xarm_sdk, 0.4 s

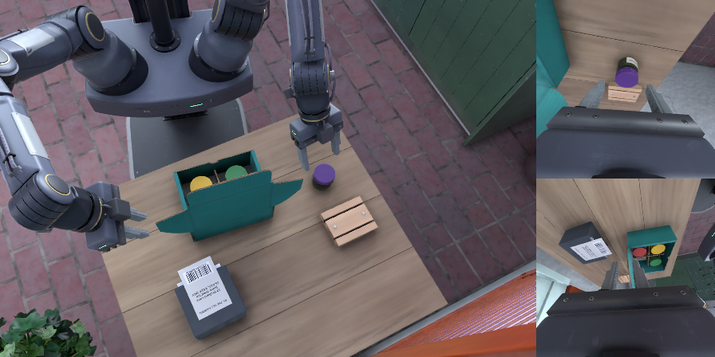R 597 -75 216, -3 47 -88, -100 -6 0, 25. L 461 331 105, 39 14 -91, -34 94 0, 75. Base. Camera 901 82 1073, -39 11 -92, 19 98 4
right.set_servo_cartesian([596.5, -75.1, 216.0, 179.8, 28.2, -86.7])
right.set_gripper_position(190)
left.set_servo_cartesian([460.7, 331.5, 105.5, 179.7, 24.3, -160.4])
left.set_gripper_position(576)
base.move(0.0, 0.0, 0.0)

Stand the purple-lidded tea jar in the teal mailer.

right.set_servo_cartesian([596.3, -75.4, 216.4, 179.8, 28.2, -86.7])
left.set_servo_cartesian([460.9, 334.5, 103.9, 179.7, 24.4, -160.3])
base.move(0.0, -0.1, 0.0)
